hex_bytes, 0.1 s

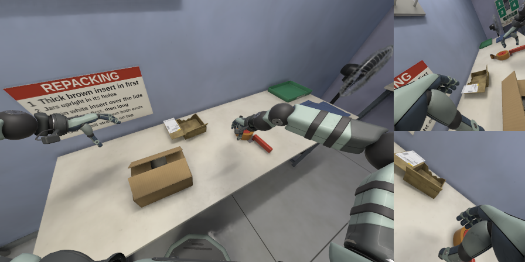R 196 478 450, -9 99 5, -14 -6 99, 60, tips 13 3 104, 18 76 106, 3 75 105, -10 76 102. L -321 350 328, 41 91 9, -36 25 -90, 81, tips 13 11 103, 18 -90 104, 3 -90 105, -11 -90 103. Base. Head 2 46. Camera 648, 0 72 69, 100 0 0

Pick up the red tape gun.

76E82A80A7EC8008E63EE800800800800800800800800800800800800800800800800800800000800800800800800800800800800800800800800800800800800
